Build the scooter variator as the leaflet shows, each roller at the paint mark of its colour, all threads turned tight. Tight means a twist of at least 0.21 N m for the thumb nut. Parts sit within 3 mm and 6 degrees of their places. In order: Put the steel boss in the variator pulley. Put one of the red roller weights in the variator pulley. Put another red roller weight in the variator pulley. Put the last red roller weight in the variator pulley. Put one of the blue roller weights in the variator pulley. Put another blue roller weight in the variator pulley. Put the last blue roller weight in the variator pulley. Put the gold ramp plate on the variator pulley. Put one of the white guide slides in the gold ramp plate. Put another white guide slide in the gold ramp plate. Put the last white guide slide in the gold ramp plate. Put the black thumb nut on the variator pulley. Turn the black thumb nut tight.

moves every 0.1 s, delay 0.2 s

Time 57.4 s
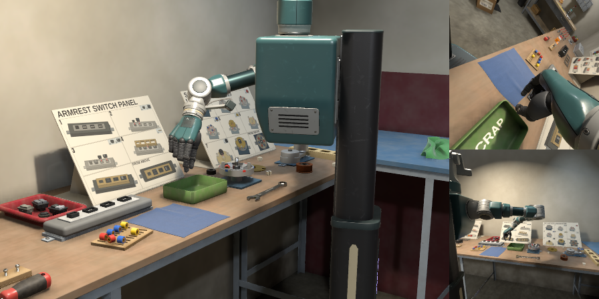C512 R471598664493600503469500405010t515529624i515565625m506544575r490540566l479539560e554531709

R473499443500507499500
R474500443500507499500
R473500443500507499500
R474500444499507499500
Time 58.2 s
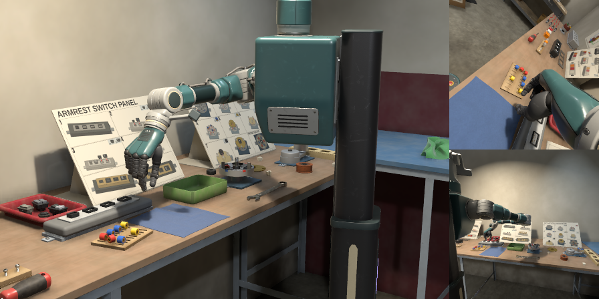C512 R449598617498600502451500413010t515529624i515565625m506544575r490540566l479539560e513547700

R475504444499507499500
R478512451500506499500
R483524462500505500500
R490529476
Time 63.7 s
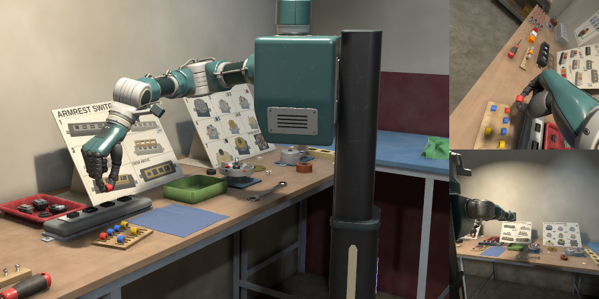C512 R433589586500600500438500421002t515534625i516559626m507544565r490541558l478541553e482535680

R500499502500501500500e500489501
hold
hold
R502500501
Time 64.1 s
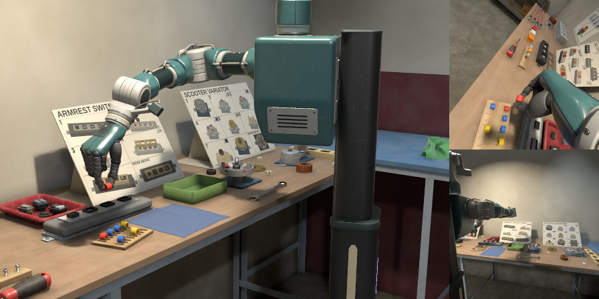C512 R433589587500600500437500422002t515534625i516559626m507544565r490541558l478541553e482529681

R507501510500501500500
R515501523500502499500
R524502537499504499500
R531502548499505499500
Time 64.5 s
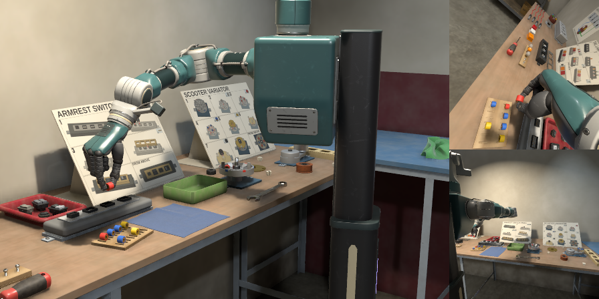C512 R435589592500600500436500423002t515534625i516559626m507544565r490541558l478541553e486529685

R534503553499505498500e555496539
R535503554499505498500e561496535
R534503554499505498500e565495530
R534503554499505498500
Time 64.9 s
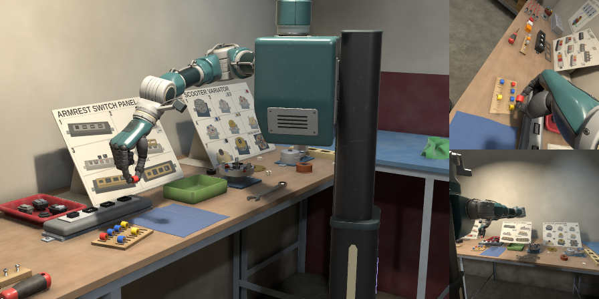C512 R448591614502600498431499428002t515534625i516559626m507544565r490541558l478541553e508529701

R534503555499506498500
R535503555499506498500
R535503555499505498500
R534503554499505498500
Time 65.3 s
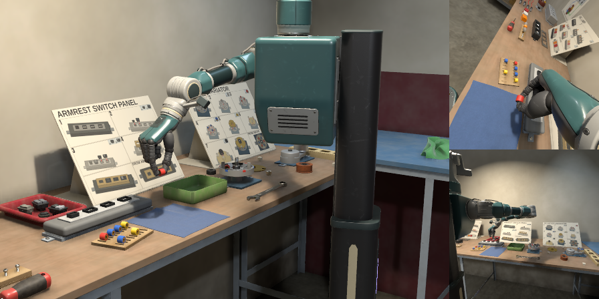C512 R462592638503600496425499434002t515534625i516559626m507544565r490541558l478541553e538528710

R533503554499505499500
R533503554499505499500
R534503555499505499500
R534503555499505498500
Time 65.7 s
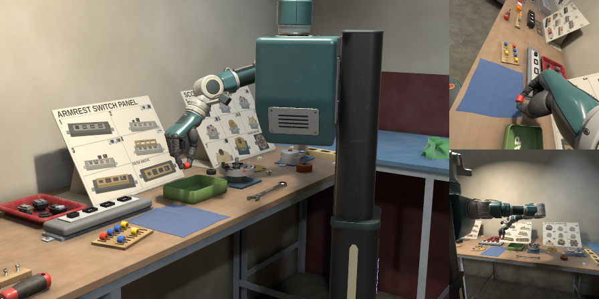C512 R475594662504600494420499440002t515534625i516559626m507544565r490541558l478541553e566526708

R533503555499505498500
R533503555499505499500
R533503555499505499500
R534503555499505499500
